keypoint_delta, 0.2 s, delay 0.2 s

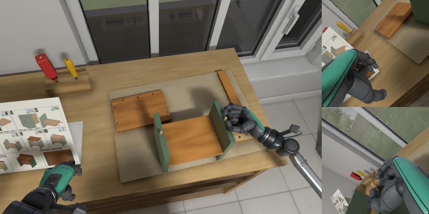R 214 658 339, -100 -6 -5, -5 3 100, 12, tips 17 28 106, 17 66 108, 7 44 71, -10 42 62, -22 40 57. L -254 694 131, 0 100 0, -3 0 -100, 52, tips 15 -13 125, 20 -80 126, 4 -80 125, -13 -80 121, -27 -83 110. Base. Camera 880, 1 87 50, 100 -1 0

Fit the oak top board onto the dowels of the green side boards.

R511496501500500504500500495t500501500i500501500m500500503r500499502l500500502 L500500500500500495500500504t500500500i500500500r500500500l500500500
